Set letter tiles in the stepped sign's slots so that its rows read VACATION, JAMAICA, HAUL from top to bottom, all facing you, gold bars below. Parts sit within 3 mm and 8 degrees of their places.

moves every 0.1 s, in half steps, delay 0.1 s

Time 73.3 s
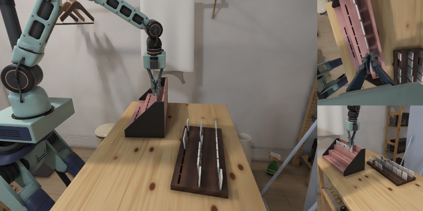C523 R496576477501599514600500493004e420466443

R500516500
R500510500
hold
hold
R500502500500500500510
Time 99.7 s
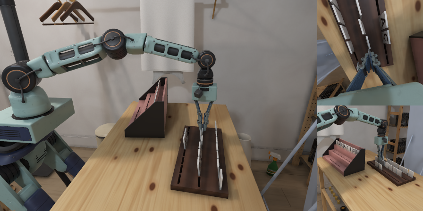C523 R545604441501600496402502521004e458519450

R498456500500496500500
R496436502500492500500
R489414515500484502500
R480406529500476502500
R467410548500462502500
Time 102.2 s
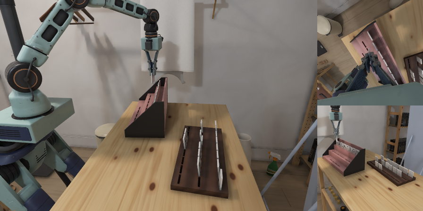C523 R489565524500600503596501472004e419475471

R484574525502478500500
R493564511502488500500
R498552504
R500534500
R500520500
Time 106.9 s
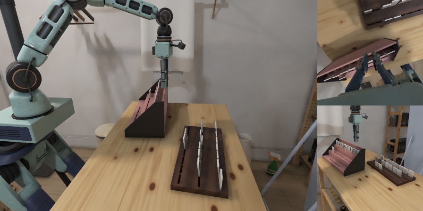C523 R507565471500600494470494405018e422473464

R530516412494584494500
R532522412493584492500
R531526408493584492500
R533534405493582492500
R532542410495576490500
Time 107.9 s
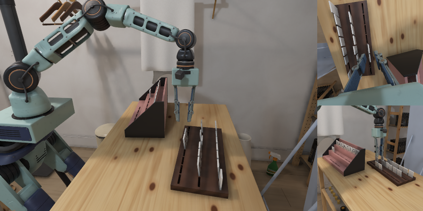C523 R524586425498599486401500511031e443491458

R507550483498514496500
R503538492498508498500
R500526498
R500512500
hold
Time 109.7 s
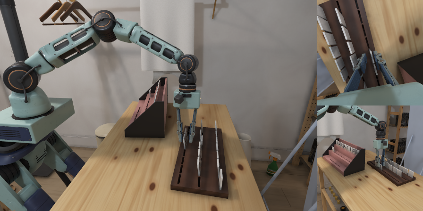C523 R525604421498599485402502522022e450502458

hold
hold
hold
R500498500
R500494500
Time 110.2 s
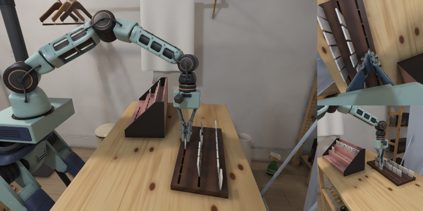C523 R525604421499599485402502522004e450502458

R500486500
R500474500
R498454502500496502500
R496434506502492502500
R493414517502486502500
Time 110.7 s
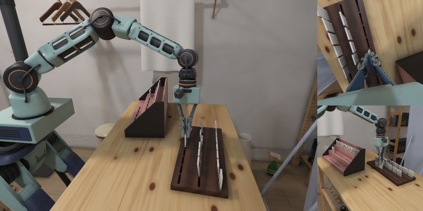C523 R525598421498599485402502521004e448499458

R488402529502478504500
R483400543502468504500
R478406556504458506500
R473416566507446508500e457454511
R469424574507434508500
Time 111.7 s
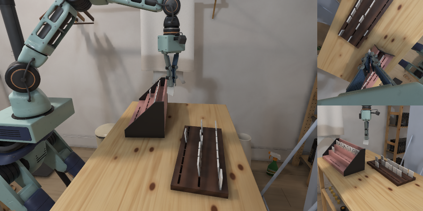C523 R512556453500600494429496430004e425474460

R466486583510408503500
R468494581508408501500
R470500582508410499500
R468504583510410497500
R466510585510410497500e480492503
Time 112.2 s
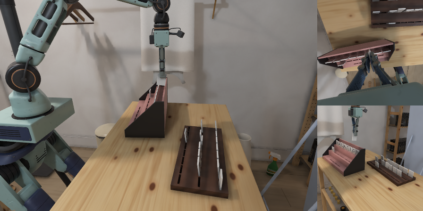C523 R503553476500600501508501400004e417468458

R466516583508412495500
R464526589508410493500
R464534589507412491500
R464544591507416491500
R466556587507426491500
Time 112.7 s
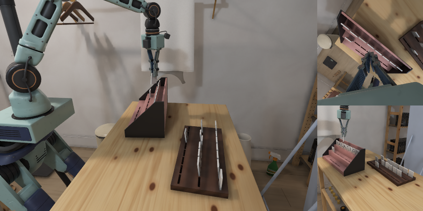C523 R493559500501600509581504441004e414467459

R470566578507438491500
R476574560506454494500
R483572539504470496500
R491564521502482498500
R497552508502490498500
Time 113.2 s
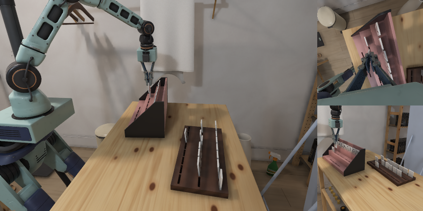C523 R485577518501599514599500490004e417471464

R500536502e507510512
R500522500
hold
hold
hold
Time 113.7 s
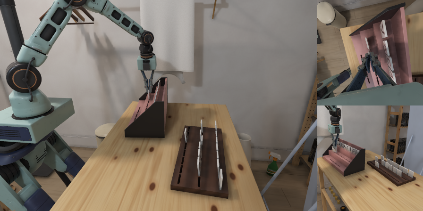C523 R485586519501599515600499494004e419473467

hold
hold
R500502498500502500500
R500506496
R500514498498502500500
R500518500
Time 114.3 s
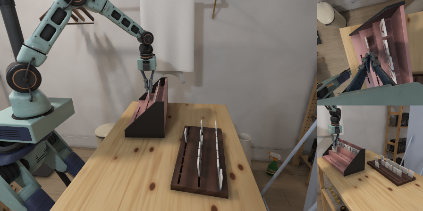C523 R485587519502599514600499493004e419473467

R500520500
R500518500
R500510500
hold
hold
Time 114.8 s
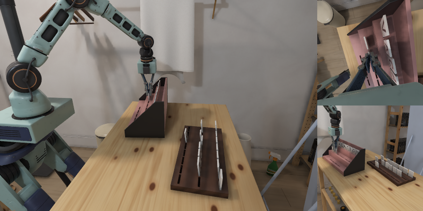C523 R485591519502599514600499492004e421475468

R500500500500500500510
R500500500500500500509
hold
hold
hold
hold
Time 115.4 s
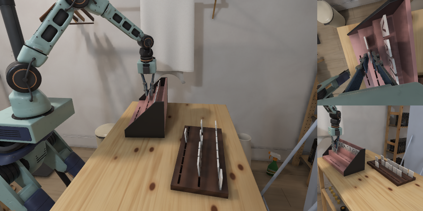C523 R485591519502599514600499492015e421475468

R500498500
R500488500
R500476500
R500456498500502500500
R504436494500506500500
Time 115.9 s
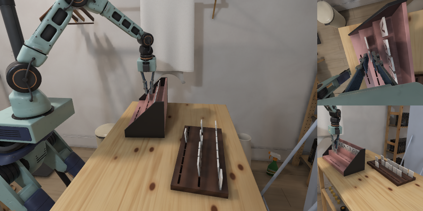C523 R484587518502599514600499492015e420474467

R516424475500520502500
R533424452498534504500
R545442429498550506500
R552460418496562506500
R558478412496572506500
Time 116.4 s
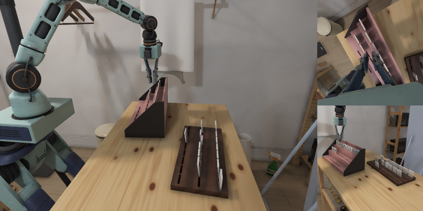C523 R492569507503599512592502462015e416469462

R560492410498578506500
R561502405498586504500e522514500
R562508407498588504500
R558514414498588502500
R558518412498590502531
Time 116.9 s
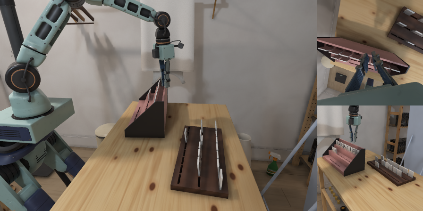C523 R509568482506600507538505408015e422472460

R556520412500590500500
R556524412500590500500
R556528412500590498500
R558530412502590498500
R558532412502590496500e548548497
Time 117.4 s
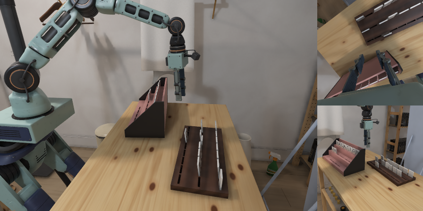C523 R525575458509600501455505411046e433480459

R558534412502586496500e550554492
R558536414504584494500e551556482
R558536412503582492500
R556538414503576492500
R556540416504570494500
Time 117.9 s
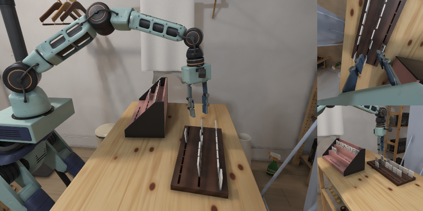C523 R541584434512599496405510471046e447496455

R551540422504558494500
R543536433502546494500
R532532450502536494500
R524532464502526494500
R513526483502514496500
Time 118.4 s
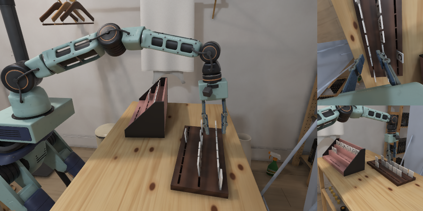C523 R553594416513599493403514517046e458514442

R506516496500506498500
R502508502
hold
hold
hold
hold
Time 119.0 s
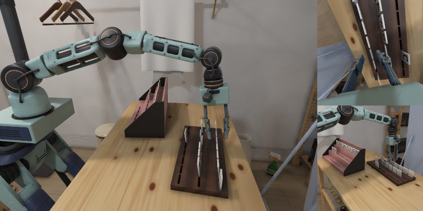C523 R554597415514599493404515522046e459517441

R498510500
R498522500500498500500
R500530500
R500530500
R500522500
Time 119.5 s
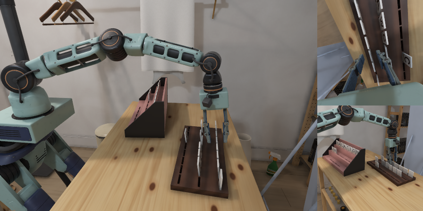C523 R554602415514599493403515521046e460518441

R500514500500500500460
R500506500498500500460
R500502500500500500460
R500500500500500498468
hold
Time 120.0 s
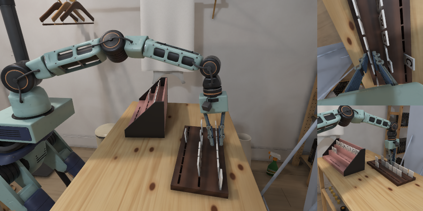C523 R554605415514599493403515521012e460520441

R500498500500500500500
hold
hold
hold
R498498500
R498494502
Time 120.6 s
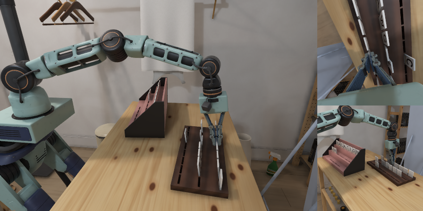C523 R554605414515599492404516521004e460519441

R498486502
R496474500
R492454501500496502500
R488434505498490502500
R477416516498482502500
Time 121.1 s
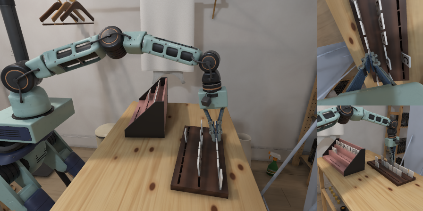C523 R553599415515599493403516520004e459515442

R464408527498474504500e468434530
R450410536496464506500e455426539
R441420544494456506500
R434428553495444508500
R428436559495434508500
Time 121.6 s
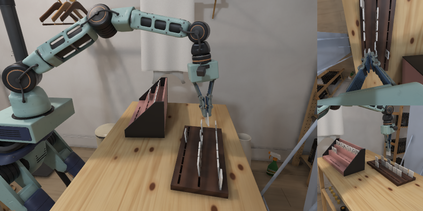C523 R542575422514599493401514491004e448495450

R426446563493426511500
R425452570493418511500
R429462571495412510500
R431470575495410510500
R435478577495410508500
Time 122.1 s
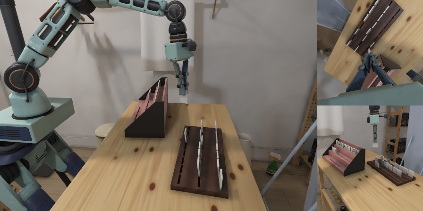C523 R522561440511599496431505427004e429475455

R437484579495408508500
R441490578497408508500e456474503
R446494580498408506500
R448500584498410506500
R450506584498410506500
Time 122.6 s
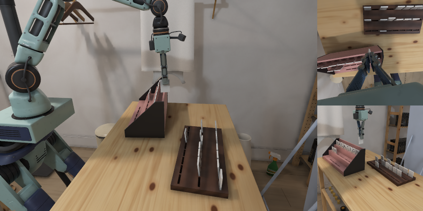C523 R505557461507600499511498401004e415466455

R452514590498410506500
R455518593500412504500
R457528597502416502500
R461536595502420502500
R467548593502430502500
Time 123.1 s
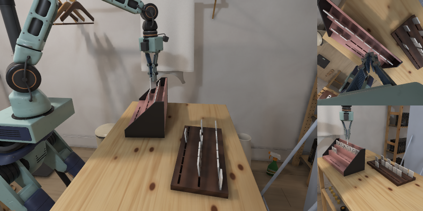C523 R492561486503600502581499442004e410464457

R472558584502442502500
R481564568502458500500e516520533
R487568547504470500500e516522529
R492562527504482500500e517518519
R497550510502490500500
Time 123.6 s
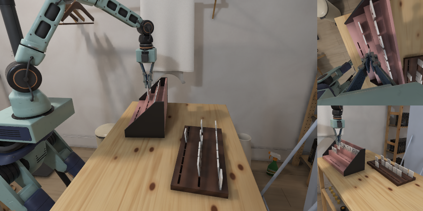C523 R484577506500600503599500489004e415469465

R500534502
R500522500
R500508500
hold
hold
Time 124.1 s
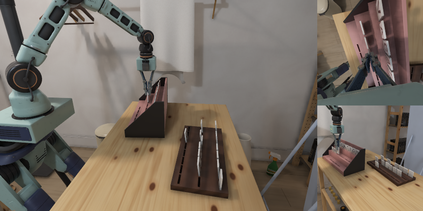C523 R484586507500600504600500493004e417472467

hold
hold
R500504500
R498508500498500498500
R498514500
R500518500
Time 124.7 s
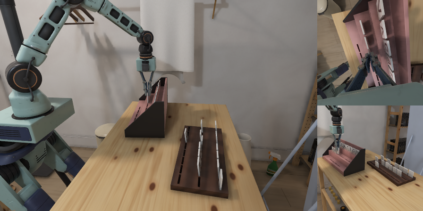C523 R484587507501600503600499493004e417472467

R500520500
R500518500
R500510500
hold
hold
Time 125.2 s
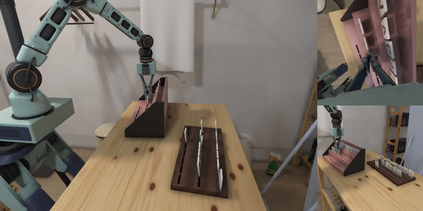C523 R484591507501600503600499493004e419473468

R500498500500500500510
R500500500500500500509
R500500500
hold
hold
R500498500
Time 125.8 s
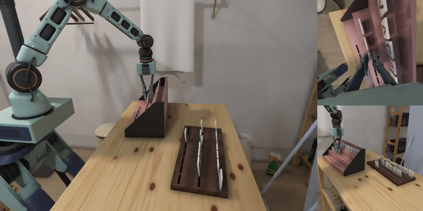C523 R484591507501600503600499493015e419473468

R500496500
R500488500
R500478500
R502458498500504500500
R501442492500508500500
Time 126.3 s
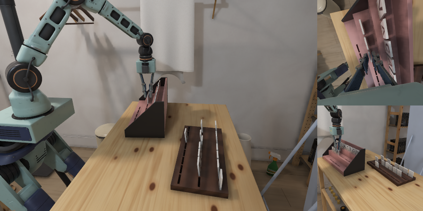C523 R484588507501600503600499493015e418472467

R510432471500518500500
R520434444498532502500
R530444422496548502500
R536458409496558502500
R537472403496566502500
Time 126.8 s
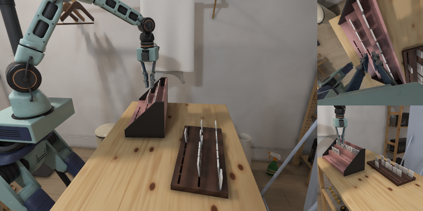C523 R488572496501600502595499469015e413467461

R539480399496572502500
R539488399494576500500e514506495
R539494399494580500500e518510501
R539498399494582498500
R539502397492586499500
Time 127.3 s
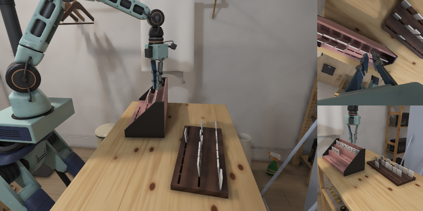C523 R499566469500600498553498415015e416468458

R539504397492588497500
R539508399492588495516
R539512397492588495500
R539516399493588492500
R539520399493586492500
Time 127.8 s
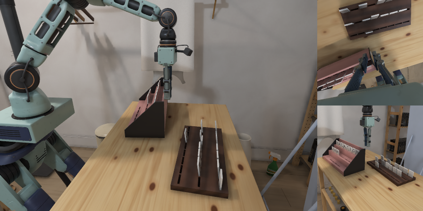C523 R510568441499600492472492404026e427474456

R537522401491582493500e552546492
R539526401491580491500e551550488
R539528403491578489500e551552480
R537532401493574488500e552554470
R537538403493570488500
